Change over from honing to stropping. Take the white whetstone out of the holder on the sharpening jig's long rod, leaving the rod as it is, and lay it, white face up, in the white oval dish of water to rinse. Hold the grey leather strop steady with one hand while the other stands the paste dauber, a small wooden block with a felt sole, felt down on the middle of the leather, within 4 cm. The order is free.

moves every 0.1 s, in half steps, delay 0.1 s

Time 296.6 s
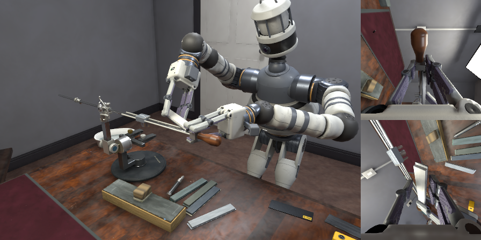C522 R493565419478574436577553535038e526545517 L506568394415500447500400500021e620585432

hold
R500502500501500498500
hold
R500500500
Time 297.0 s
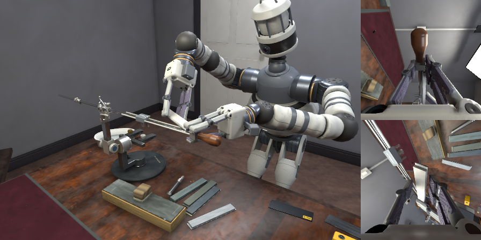C522 R493565419481574436578551536038e527546515 L506568394415500447500400500021e620585432

hold
R500500500500500500494
R501500498499498502500
R502498497499494502462
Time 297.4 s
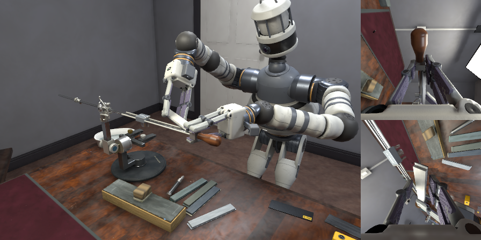C522 R493565419481574435578551536036e527546515 L506568394415500447500400500021e620585432

R502498497
hold
hold
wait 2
L500500500498500499525
